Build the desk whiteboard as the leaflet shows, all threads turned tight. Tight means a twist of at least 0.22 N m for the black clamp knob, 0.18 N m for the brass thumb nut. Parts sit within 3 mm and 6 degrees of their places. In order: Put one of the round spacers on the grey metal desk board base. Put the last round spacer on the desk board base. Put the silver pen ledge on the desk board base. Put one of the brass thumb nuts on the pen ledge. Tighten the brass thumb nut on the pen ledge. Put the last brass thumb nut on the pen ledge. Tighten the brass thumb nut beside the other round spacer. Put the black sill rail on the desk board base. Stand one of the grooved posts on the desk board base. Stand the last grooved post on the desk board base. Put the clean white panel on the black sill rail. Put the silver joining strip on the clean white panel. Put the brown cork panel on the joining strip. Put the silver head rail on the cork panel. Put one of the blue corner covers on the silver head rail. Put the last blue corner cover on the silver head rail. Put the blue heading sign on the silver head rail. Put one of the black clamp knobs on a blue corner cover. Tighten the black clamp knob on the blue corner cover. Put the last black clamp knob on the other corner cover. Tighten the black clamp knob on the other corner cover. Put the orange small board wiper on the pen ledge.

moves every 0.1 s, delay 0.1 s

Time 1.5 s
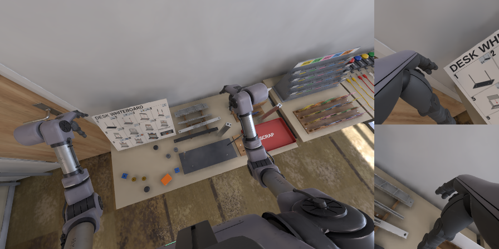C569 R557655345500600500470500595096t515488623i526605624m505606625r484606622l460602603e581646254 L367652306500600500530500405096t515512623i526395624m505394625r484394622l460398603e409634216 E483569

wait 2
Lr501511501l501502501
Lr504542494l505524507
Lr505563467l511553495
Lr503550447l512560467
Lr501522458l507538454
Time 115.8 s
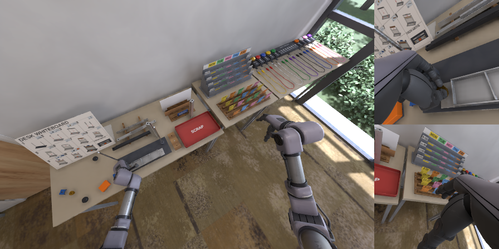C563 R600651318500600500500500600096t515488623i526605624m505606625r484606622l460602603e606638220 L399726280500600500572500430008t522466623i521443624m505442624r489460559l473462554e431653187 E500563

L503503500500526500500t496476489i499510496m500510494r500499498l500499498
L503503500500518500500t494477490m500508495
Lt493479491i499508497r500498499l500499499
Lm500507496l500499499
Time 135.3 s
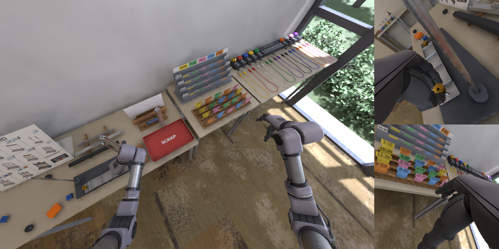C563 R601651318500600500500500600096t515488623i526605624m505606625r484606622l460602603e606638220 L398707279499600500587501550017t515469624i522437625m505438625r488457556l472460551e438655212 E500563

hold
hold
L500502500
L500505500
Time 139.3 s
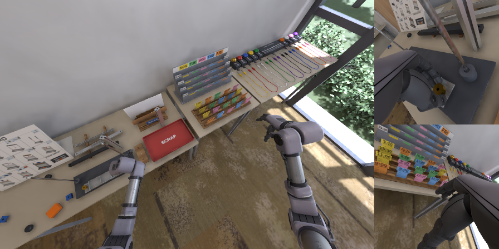C563 R601651318500600500500500600096t515488623i526605624m505606625r484606622l460602603e606638220 L398711279501600501600499507022t515472625i522435625m505435625r489460566l473463560e437655197 E500563

L500499501498462501500t501488497i500505499m500505498r500500498l500500498
Lt502483494i499508497m500508496r500500497
L500500499499513500500l500500497
L500500499500537500500t502485496i499508498m500509497r500500497
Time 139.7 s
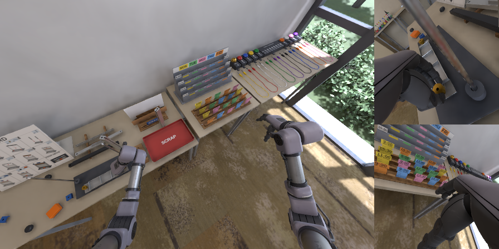C563 R601651318500600500500500600096t515488623i526605624m505606625r484606622l460602603e606638220 L399711279500600500589500546018t515469624i522437625m505436625r489460563l473463558e438655212 E500563

L500500499500549500500t502485496i499508498m500509497r500500497l500500498
L499500499500553500500t501483495i499509498m500509497l500500498
L499500499500555500500t501484495i499508498m500508497r500499497l500500498
L500500499500554500500t501486496i500506498m500506498l500500498
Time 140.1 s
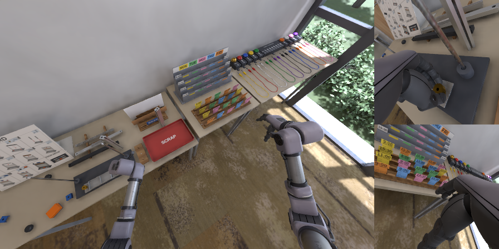C563 R601651318500600500500500600096t515488623i526605624m505606625r484606622l460602603e606638221 L399711279500600500596500473017t516469624i522437625m505437625r489460560l473462555e436655194 E500563

L499500500501554500500t500488496i500505498m500505498r500499497l500499498
L499500500501554499500t500490497m500504498l500499498
L499500500501555499500i500504499r500499498l500499498
L499500500501555499500t500488497m500505498
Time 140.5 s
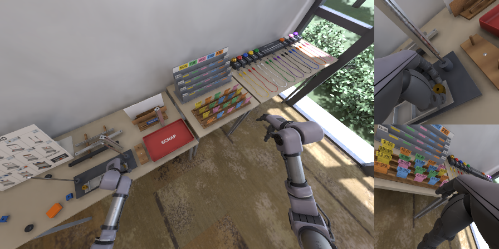C563 R601651318500600500500500600096t515488623i526605624m505606625r484606622l460602603e606638221 L399711279500600499547499412018t516470624i522437625m505437625r488458557l473462553e422649179 E500563

L499499500500552500500t500485496i500506499m500506498r500499499l500499499
L499499500500550500500
L499499501501539499500t500493498i500503499m500503499
L499499501501518498500t500501500i500500499m500501500l500501500
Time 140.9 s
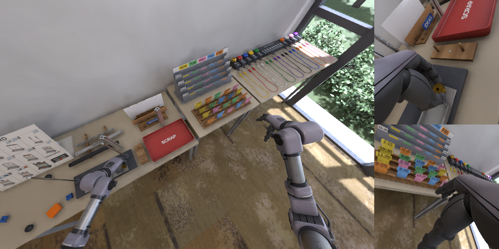C563 R601651318500600500500500600096t515488623i526605624m505606625r484606622l460602603e606638221 L399711278499600500473500404018t516470624i522437625m505437625r488457556l472461551e399638178 E500563

L500500501500493499500m500499500
L500500501499469500500t499501500i500499500
L501500500499454500500m500498500
L501500501500447500500t500501500i500499500m500498500
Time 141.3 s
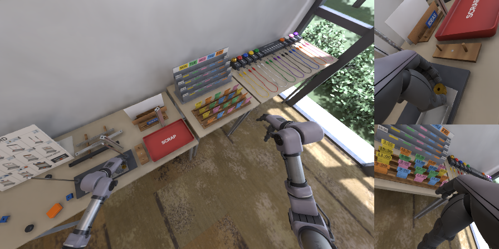C563 R601651318500600500500500600096t515488623i526605624m505606625r484606622l460602603e606638220 L399711279500600499495499400022t515472624i522435625m505436625r488457556l473462551e400639178 E500563

L500500501501446500500t501504500i500496500m500496500
L500500501501445501500
L500501501500446501500t500502500r500501502l500500502
L501501501500445500500m500499500r500501505l500501504
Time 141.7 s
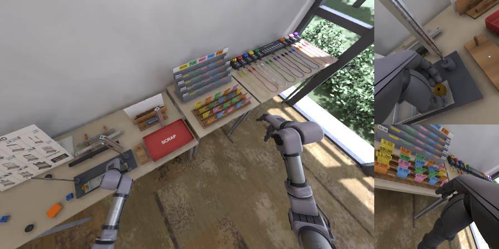C563 R601651318500600500500500600096t515488623i526605624m505606625r484606622l460602603e606638220 L399711279501600500569500427029t516476624i522431625m505432625r488457556l473462551e422649179 E500563

L500500501499445500500t499496500i500502500m500503500r500502510l500501508
L500500501499445501500t499494500i500504500m500505500
L500500501499446501500r500501505
L500500500499446500500t501500500i500504500m500503500
